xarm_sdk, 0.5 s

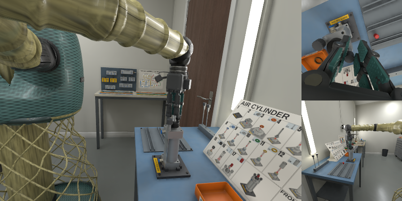R 647 -370 218, 0 0 -100, 61 80 0, 20. Base. Camera 471 -862 376, 16 96 -22, 99 -15 6
arm.set_servo_cartesian([646.7, -370.2, 218.1, 180.0, 0.1, 142.7])
arm.set_gripper_position(150)
base.move(0.0, 0.0, 0.0)

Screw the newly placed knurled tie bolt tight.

arm.set_servo_cartesian([655.8, -364.3, 217.5, 180.0, 0.0, 105.8])
arm.set_gripper_position(90)
